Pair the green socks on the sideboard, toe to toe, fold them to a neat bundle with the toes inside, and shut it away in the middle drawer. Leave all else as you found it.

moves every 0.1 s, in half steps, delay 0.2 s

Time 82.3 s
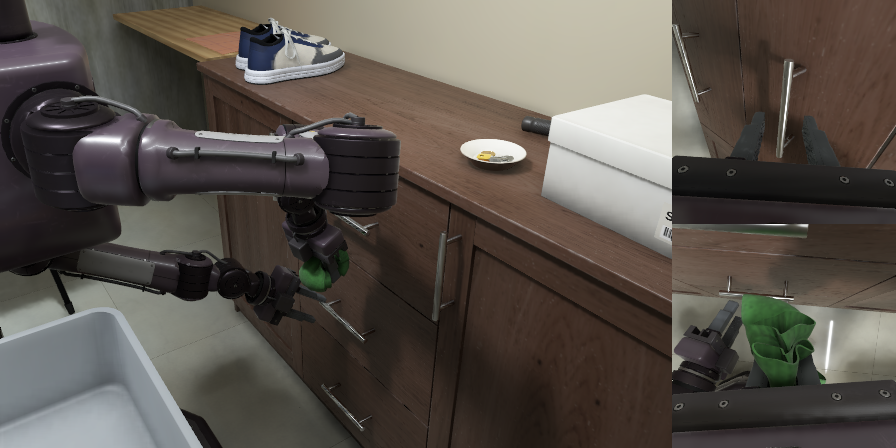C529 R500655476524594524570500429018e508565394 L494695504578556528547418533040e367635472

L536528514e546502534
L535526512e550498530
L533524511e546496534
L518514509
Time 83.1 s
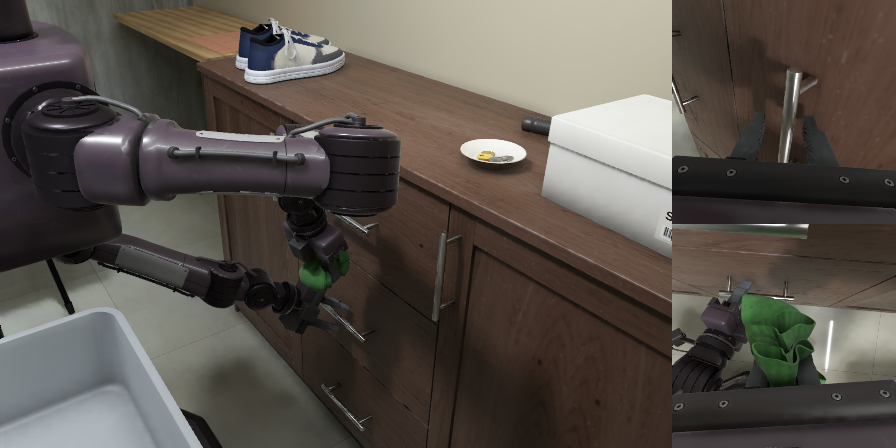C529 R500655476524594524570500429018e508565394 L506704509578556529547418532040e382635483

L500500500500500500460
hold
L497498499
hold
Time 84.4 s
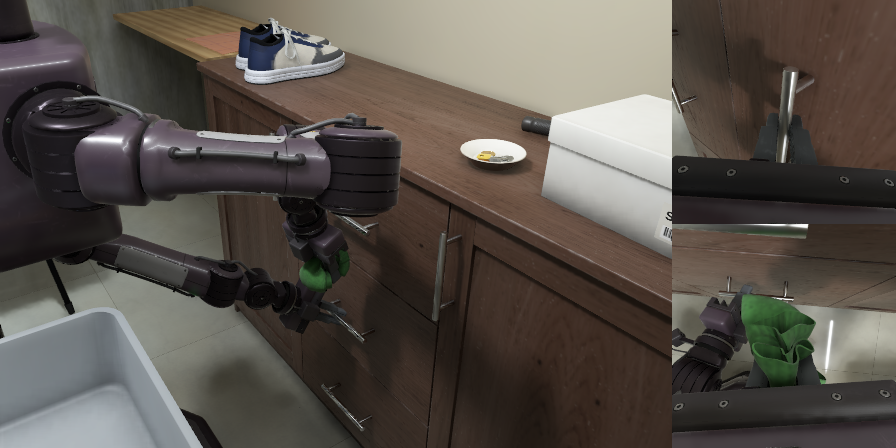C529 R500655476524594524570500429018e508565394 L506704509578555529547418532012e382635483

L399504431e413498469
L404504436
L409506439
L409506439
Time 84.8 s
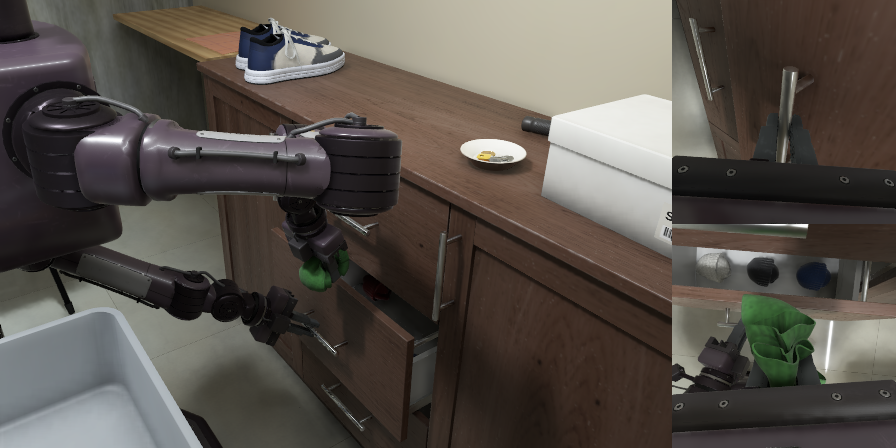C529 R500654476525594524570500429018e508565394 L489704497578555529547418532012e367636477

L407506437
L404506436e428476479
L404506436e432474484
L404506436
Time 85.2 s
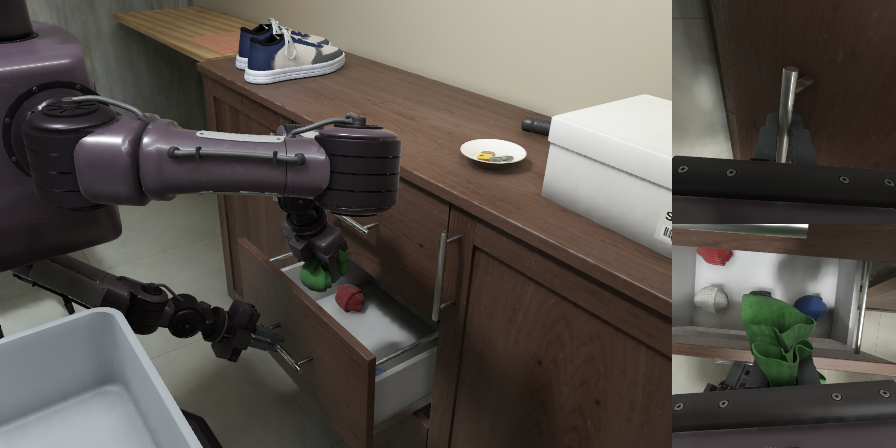C529 R500655476524594524570500429018e508565394 L472704485578555529546417532012e351632470

L407506437
L412506440
L428506451
L447506464
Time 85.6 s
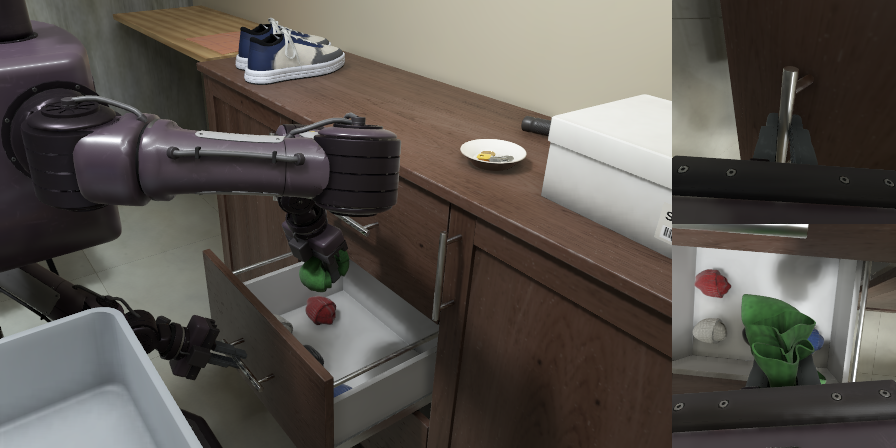C529 R500655476524594524570500429018e508565394 L454704473578555529546417532012e338626466

L466506479
L479506488
hold
hold
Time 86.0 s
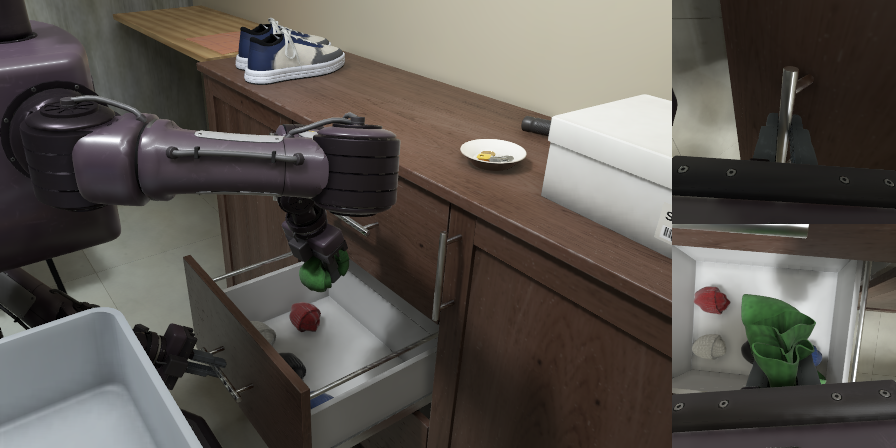C529 R500655476524594524570500429018e508565394 L447704468578555529546417532012e332622464

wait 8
R501540516
R505582534
R504598541e492550553
R504596541e489546552
R506596538e485548551
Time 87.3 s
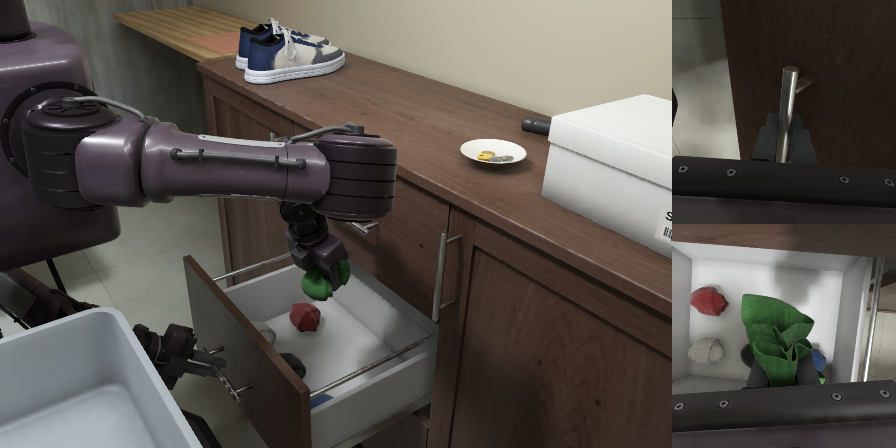C529 R501664480524594524570500429018e508570399 L447704468578555529546417532012e332622464

R507598536
R508600533
R510600531
R510596526e465554549
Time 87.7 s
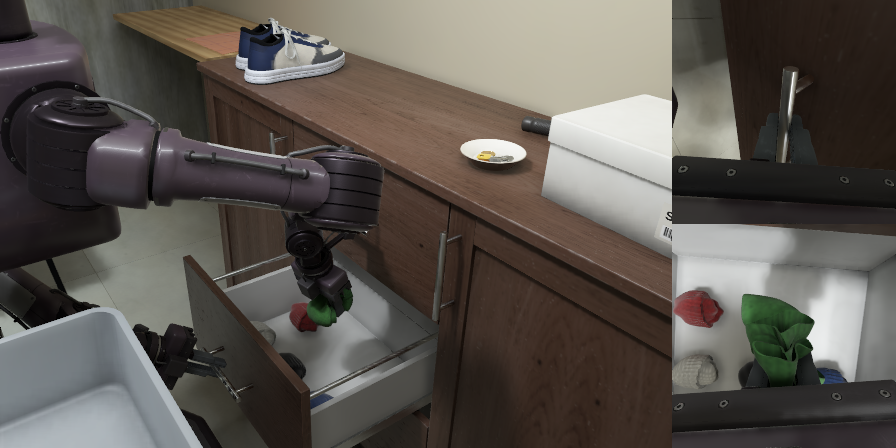C529 R502683487524594524570500429018e504581410 L447704468578555529546417532012e332622464

R510592520e463550547
R512588517
R512582511
R508564506
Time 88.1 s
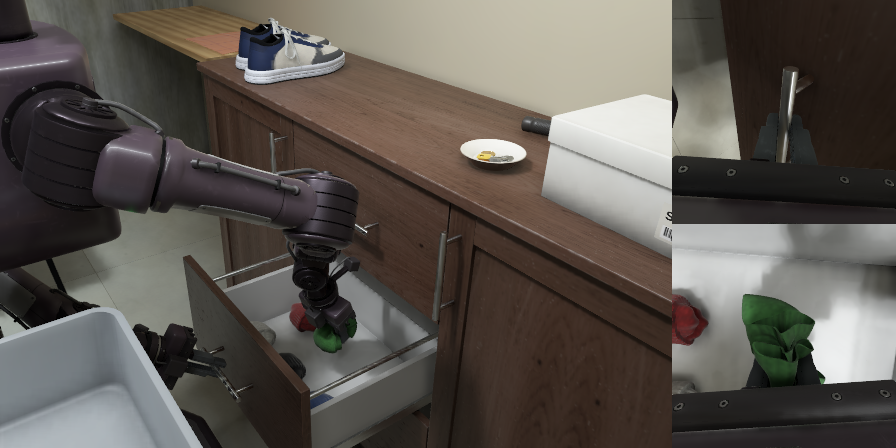C529 R505708494524594524570500429018e497593420 L447704468578555529546417532012e332622464

R503542501500500500540
R500518500500500500540
R500504500500500500540
R499498498500502500540
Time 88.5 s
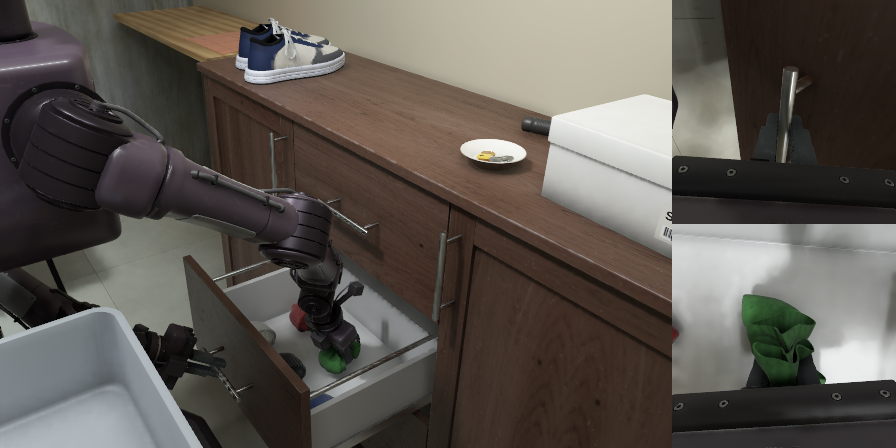C529 R507722496524594524570500429018e488603426 L447704468578555529546417532012e332622464

R497498499500502500540
R500498500502500499540
R500498500500500500540
R499498498500500500540
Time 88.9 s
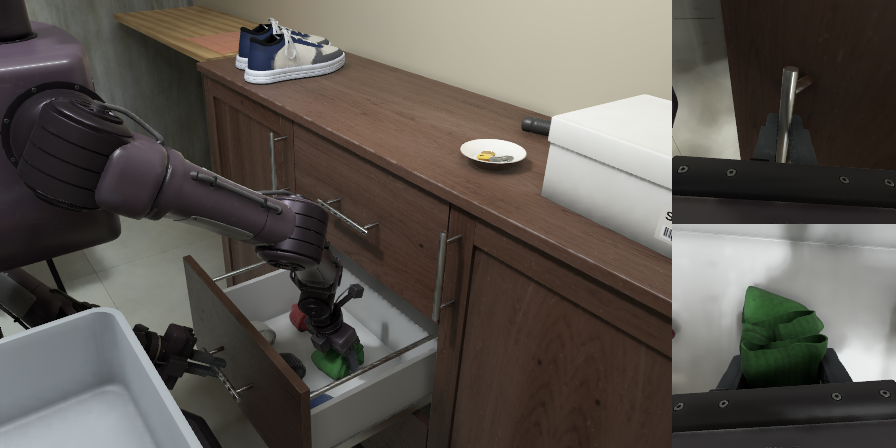C529 R507723496524594524570500429058e487603426 L447704468578555529546417532012e332622464

hold
hold
R497492499
R494464495e522474491
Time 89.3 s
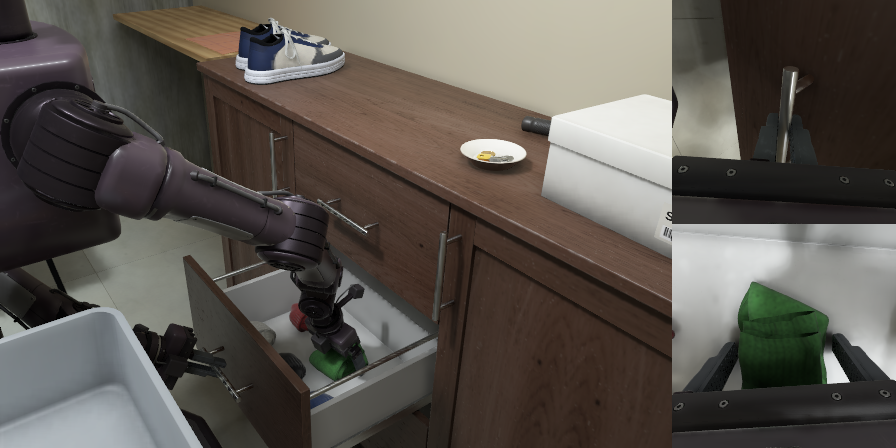C529 R507723496524594524570500429105e488603426 L447704468578555529546417532012e332622464

R489434493e540456479
R489420493e543452472
R486420490e538454469
R487416485e534452468
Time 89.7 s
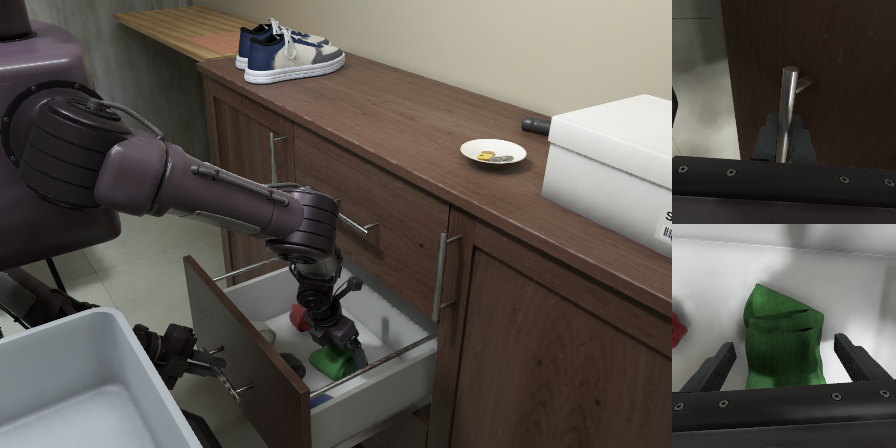C529 R506716495524594524570500429105e493598423 L447704468578555529546417532012e332622464

R488410481e532452463
R490408476e530452461
R491410471e525452461
R492410469e520454458
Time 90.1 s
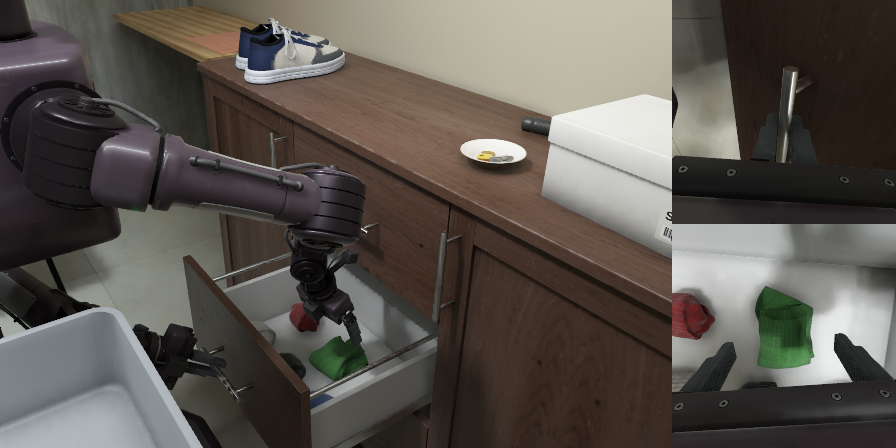C529 R503697492524594524570500429105e501587415 L447704468578555529546417532012e332622464

R492410467e518452457
R494410466
R495410464
R495410464
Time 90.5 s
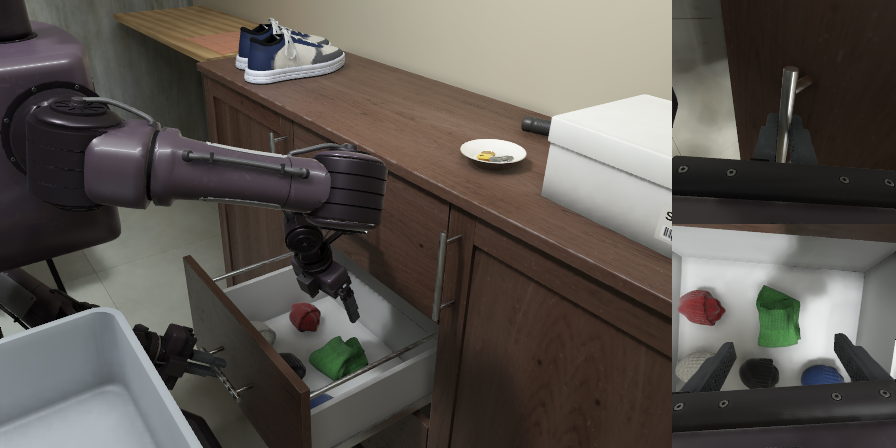C529 R502679486524594525570500429105e506576405 L447704468578555529546417532012e332622464

R495418466e503458463
R495450478
hold
hold
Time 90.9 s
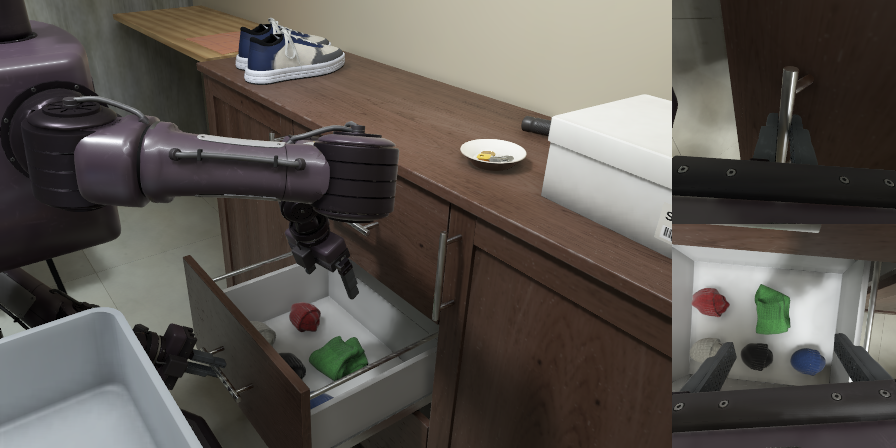C529 R501660478524594525570501429105e508566395 L447704468578555529546417532012e332622464

hold
hold
R498498501
L495506497
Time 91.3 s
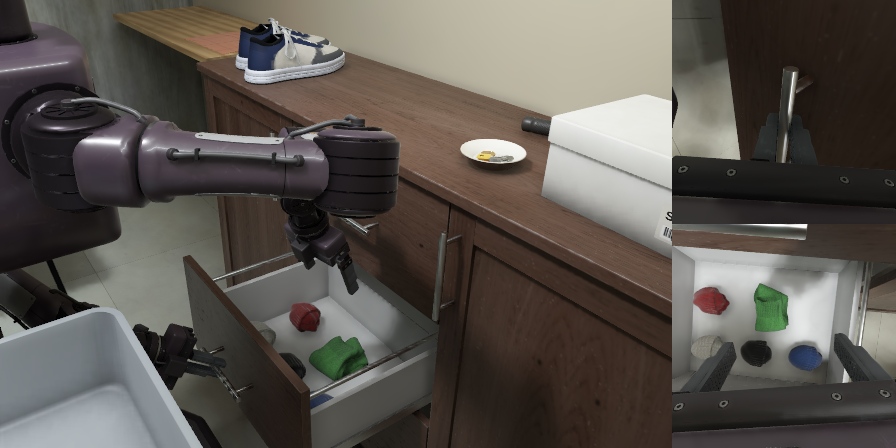C529 R501656476524594524570500429105e508565394 L447704468578555529546417532012e332623464

L509506508
L535506525
L572506549e548530520
L597506568e567540527
L602506571e571538526
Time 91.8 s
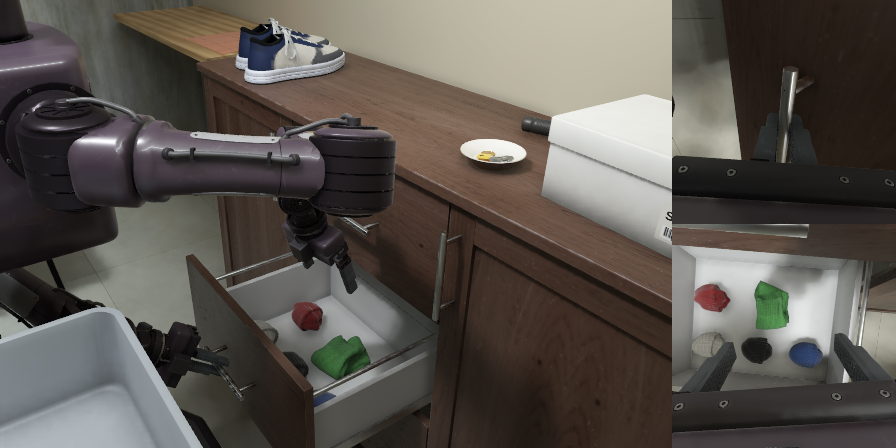C529 R500655476524594524570500429105e508565394 L450704470578556529547418533012e333623464

L596506566e573534525
L594504565e575530526
L591504563e578526528
L594504565
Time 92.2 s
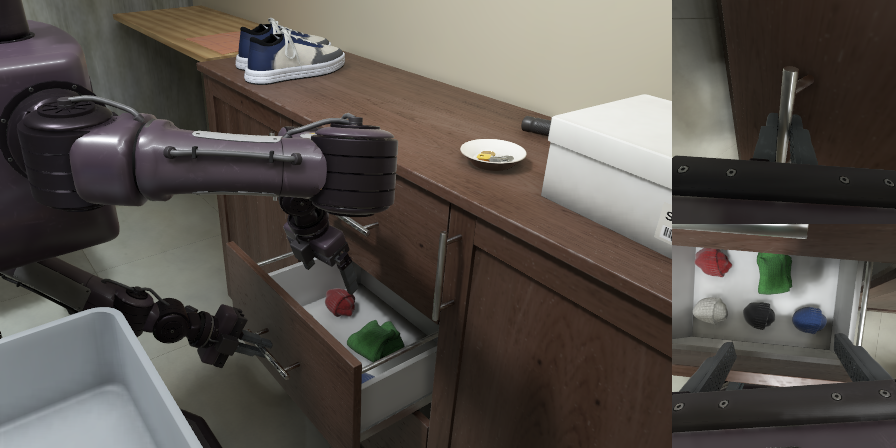C529 R501656476524594524570500429105e508565394 L470704484578556529547418532012e347631469

L594504565
L592504565
L586504561
L576504554
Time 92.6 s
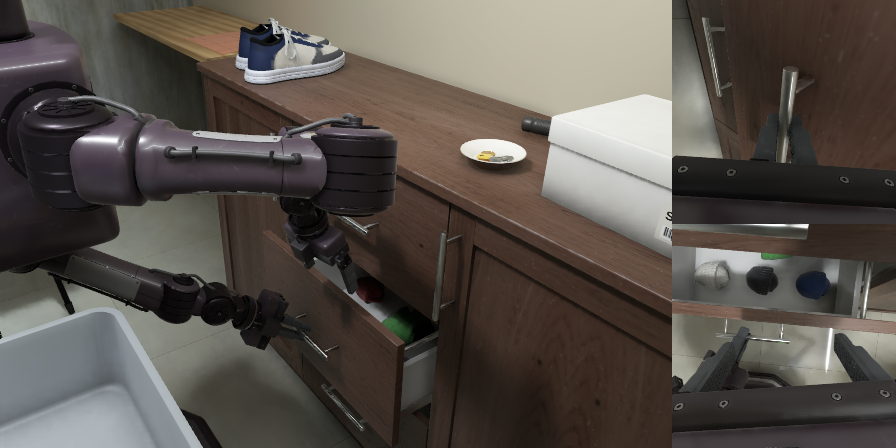C529 R501656477524594524570500429105e508565395 L490704497578556529547418532012e363635475

L562504543
L549504535e555496529
L533504525
hold
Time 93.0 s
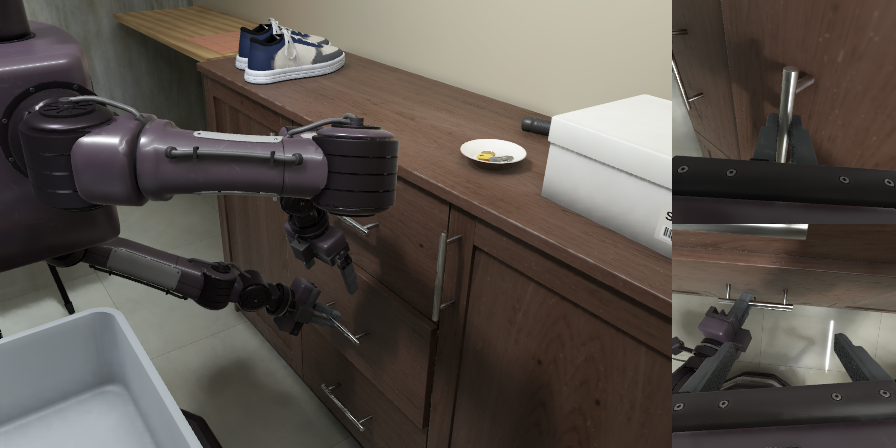C529 R501656476524594524570500429105e508565394 L504704508578556529547418532012e379635481

hold
hold
hold
hold
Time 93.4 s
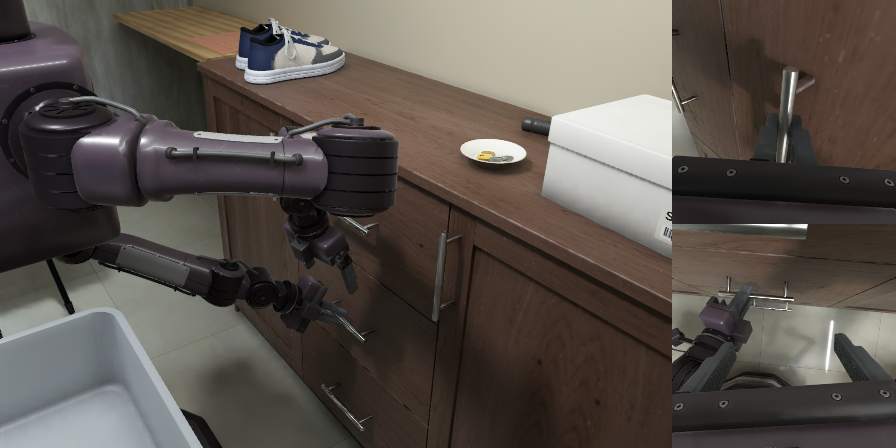C529 R501656476524594524570500429105e508565394 L506704509578556528547418533012e383635483

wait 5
L501502502
L496502499500500500528
L493502498
hold
R497498499
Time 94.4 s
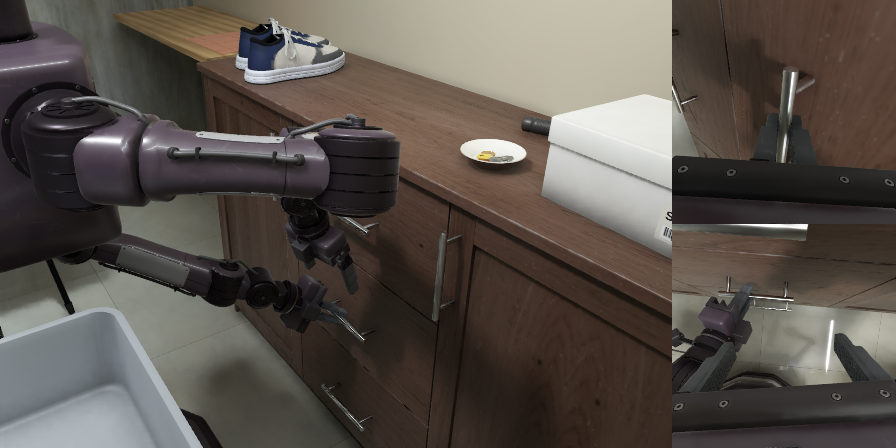C529 R501656477524594524570500429105e508565394 L506704509578556528547418533012e382635483

hold
hold
L500498500
hold
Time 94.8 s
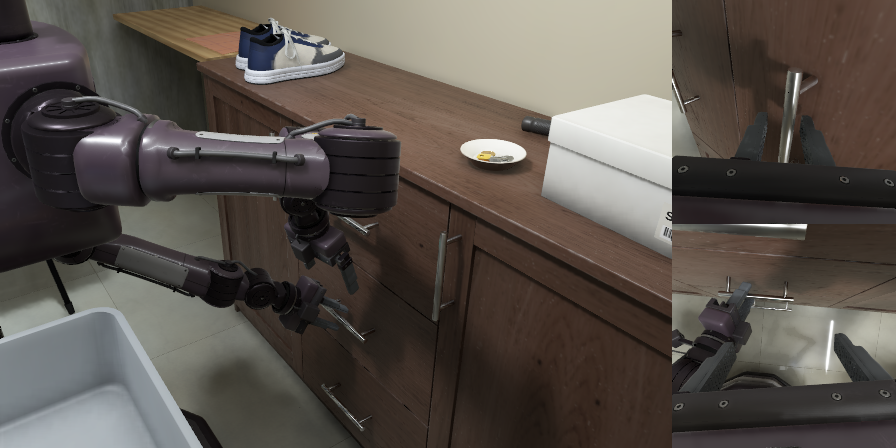C529 R501656476524594524570500429105e508565394 L506704509577557528548418533040e382635483

L496496499
L474482491
L450468482499500498540
L437468472499500498540
L433474467502500499540
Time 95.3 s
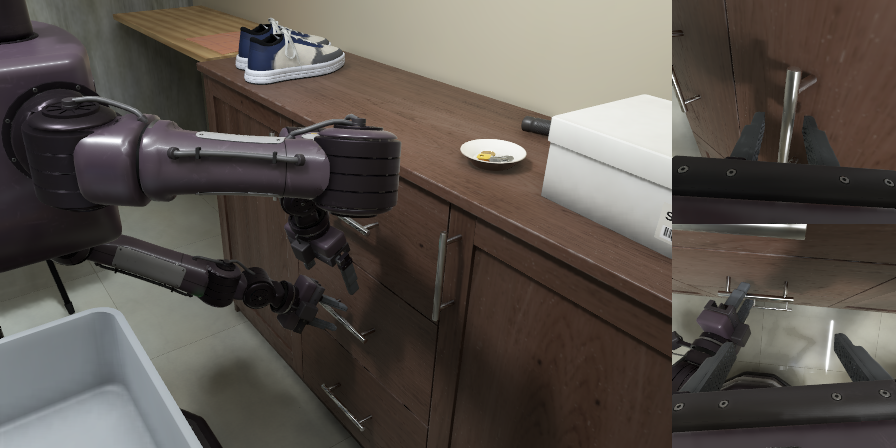C529 R501656476524594524570500429105e508565394 L504703508577557528548418533040e379636482

L431480461502500499540e429494482
L434486462500500500540e435492487
L457492476500500500540
L485496492500500500539
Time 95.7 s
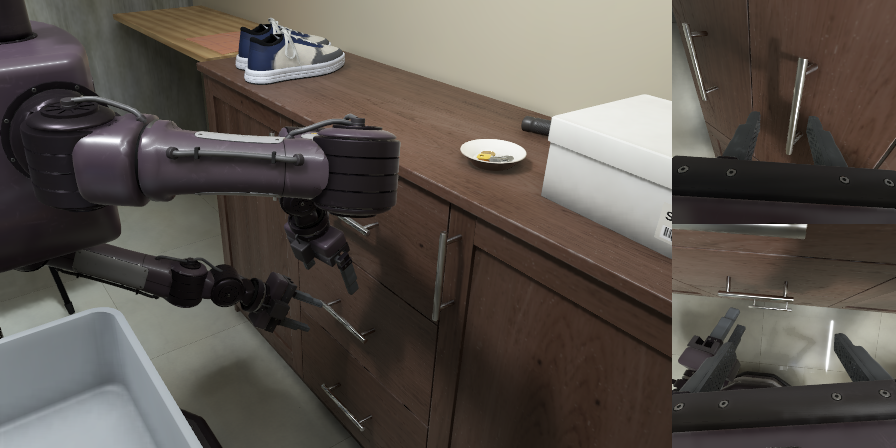C529 R501656476524594524570500429105e508565394 L489697501578556528547418532057e362635477

hold
hold
hold
hold
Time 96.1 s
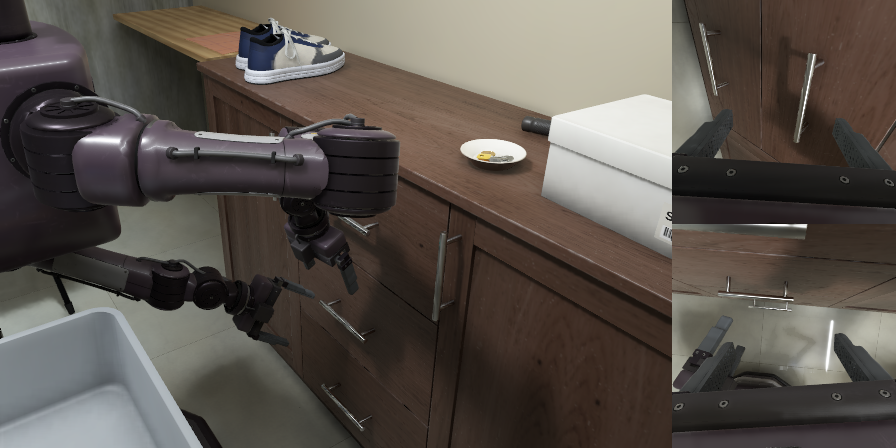C529 R501656476524594524570500429105e508565394 L484696497578556528548418533110e357635476

hold
hold
L502500499
hold
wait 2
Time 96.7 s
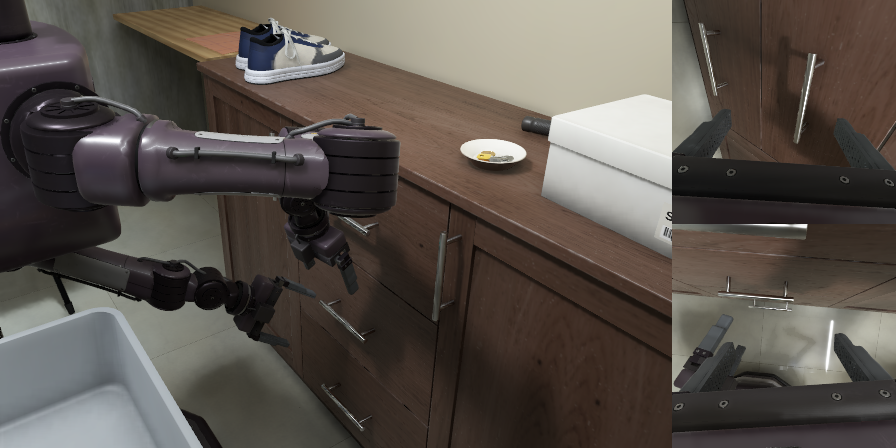C529 R501656476524594524570500429105e508565394 L484696497578556528548418532110e357635475

hold
hold
hold
hold
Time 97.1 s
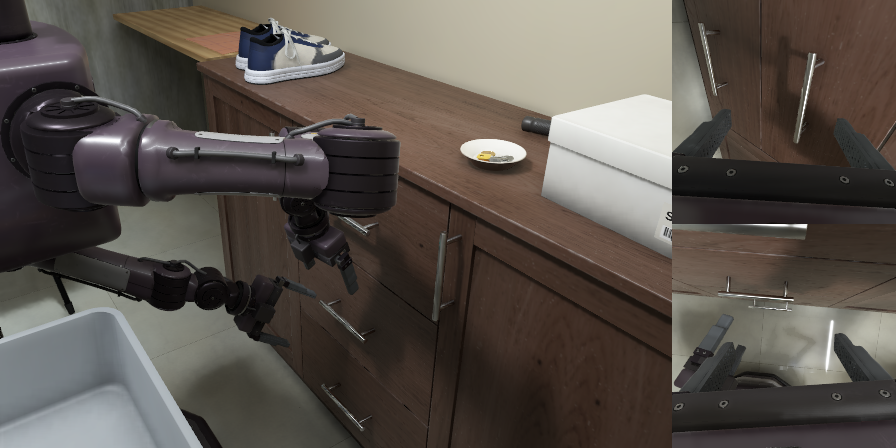C529 R501656476524594524570500429105e508565394 L484696497578556528548418532110e357635475

hold
hold
hold
hold
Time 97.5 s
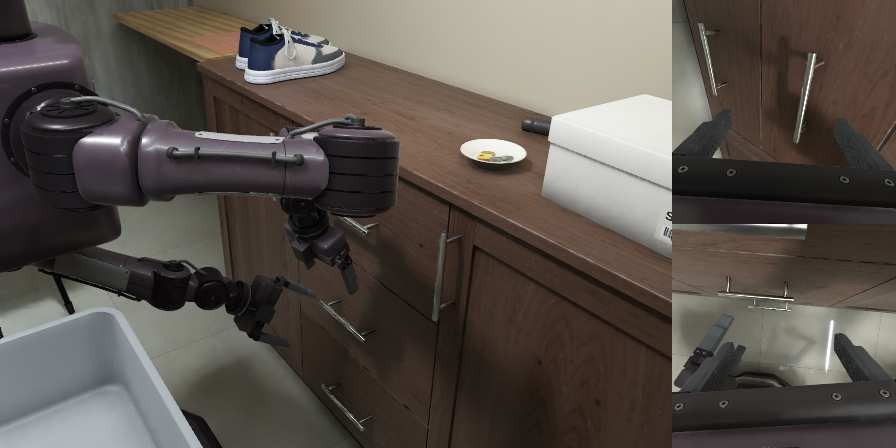C529 R501656476524594524570500429105e508565394 L484696497578556528548418533110e357635475

done
